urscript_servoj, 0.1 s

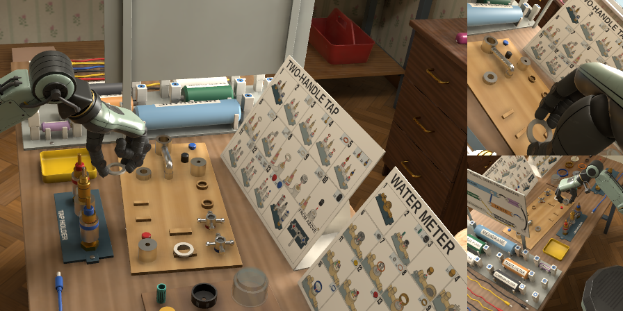R joints -8 0 122 14 -86 -20, 522 130 162, 1 1 -100, 85 52 1, 31, tips 20 29 149, 31 80 150, 8 79 149, -13 51 69. Torso joints 757. Base. Camera 620 -978 929, 10 83 -55, 99 -6 9
servoj([-0.1380, -0.0030, 2.1227, 0.2480, -1.5060, -0.3505])
rq_move(186)
set_thumb([0.020, 0.029, 0.149])
set_index([0.031, 0.080, 0.150])
set_middle([0.008, 0.079, 0.149])
set_ring([-0.013, 0.051, 0.069])
set_torso([0.757])
set_base([0.000, 0.000, 0.0000])

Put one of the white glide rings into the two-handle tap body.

servoj([-0.2235, -0.0935, 2.2493, 0.1167, -1.5176, -0.1607])
rq_move(219)
set_thumb([0.021, 0.036, 0.148])
set_index([0.030, 0.077, 0.150])
set_middle([0.008, 0.076, 0.148])
